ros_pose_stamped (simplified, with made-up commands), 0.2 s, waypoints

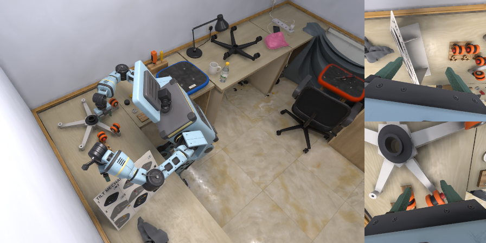R 501 -278 892, 0 0 -100, -93 -36 1, 74. L 571 239 1082, 0 0 -100, 0 -100 0, 110. Base. Camera 482 898 2333, -28 -53 -80, -92 38 7
right_pose: {position: {x: 0.5007, y: -0.2777, z: 0.8924}, orientation: {x: 0.825, y: -0.565, z: -0.001, w: 0.003}}
right_gripper: {position: 0.0745}
left_pose: {position: {x: 0.5710, y: 0.2391, z: 1.0817}, orientation: {x: 1.000, y: 0.000, z: 0.001, w: 0.001}}
left_gripper: {position: 0.1100}
base: {forward: 0.0000, left: 0.0000, turn_left: 0.000}

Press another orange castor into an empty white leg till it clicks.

right_pose: {position: {x: 0.5278, y: -0.2219, z: 0.8926}, orientation: {x: 0.818, y: -0.575, z: 0.000, w: -0.001}}
left_pose: {position: {x: 0.5711, y: 0.2394, z: 1.0806}, orientation: {x: 1.000, y: 0.000, z: -0.001, w: 0.000}}
